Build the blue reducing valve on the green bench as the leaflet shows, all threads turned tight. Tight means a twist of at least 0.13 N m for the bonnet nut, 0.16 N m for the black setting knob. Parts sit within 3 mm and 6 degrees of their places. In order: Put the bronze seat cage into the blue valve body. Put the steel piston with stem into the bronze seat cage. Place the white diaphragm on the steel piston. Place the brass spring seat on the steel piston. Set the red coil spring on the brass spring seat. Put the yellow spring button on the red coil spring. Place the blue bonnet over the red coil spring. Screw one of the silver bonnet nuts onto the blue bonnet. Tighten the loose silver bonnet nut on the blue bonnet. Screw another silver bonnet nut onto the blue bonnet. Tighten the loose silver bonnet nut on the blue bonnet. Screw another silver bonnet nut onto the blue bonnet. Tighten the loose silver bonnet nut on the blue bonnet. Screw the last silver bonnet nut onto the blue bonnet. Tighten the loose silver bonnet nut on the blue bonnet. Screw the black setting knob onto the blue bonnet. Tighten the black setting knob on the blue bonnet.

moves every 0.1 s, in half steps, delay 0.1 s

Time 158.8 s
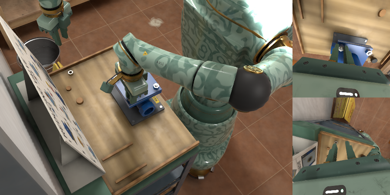C557 R440688427500600500545500589027e469636493 L500693373500600500482500598017e560625334

L502500500500618500500
L502500500500618500500
L502500500500618500500
L502500500500616500500
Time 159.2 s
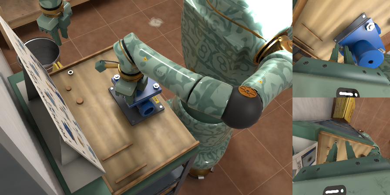C557 R440688427500600500545500589027e469636493 L500693373500600500557500582017e559636330

L502500500500616500500
L502500500500618500500
L502500500500616500500
L502500500500616500500
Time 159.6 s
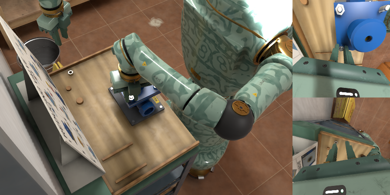C557 R440688427500600500545500589027e469636493 L500693374500600500600500506017e557646328

L502500500500616500500
L500500500500616500500
L500500500500616500500e490550504
L500500500500616500500
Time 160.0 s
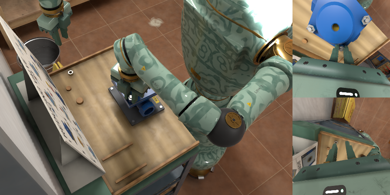C557 R440688427500600500545500589027e469637493 L500693374500600500568500426017e555656329

L500500500500616500500
L502500500500616500500e496520504
L502500500500616500500e500502500
L502500500500618500500e500500500
